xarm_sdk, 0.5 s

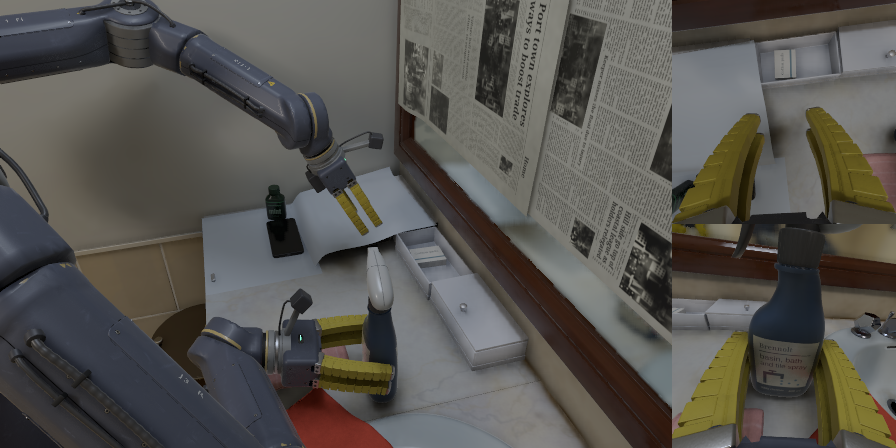R 440 -421 68, 70 -69 -16, -70 -71 0, 80. L 657 -225 133, 37 -28 -88, -60 -80 0, 56. Camera -3 -722 647, 64 55 -54, 64 -77 -4
right.set_servo_cartesian([439.5, -420.9, 68.1, 179.7, -81.0, -44.2])
right.set_gripper_position(620)
left.set_servo_cartesian([656.7, -225.2, 133.3, 179.8, -27.9, -36.7])
left.set_gripper_position(435)

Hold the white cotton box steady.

right.set_servo_cartesian([439.4, -420.8, 66.0, 178.4, -81.3, -42.8])
right.set_gripper_position(816)
left.set_servo_cartesian([656.7, -225.0, 133.4, 179.8, -28.0, -36.7])
left.set_gripper_position(430)
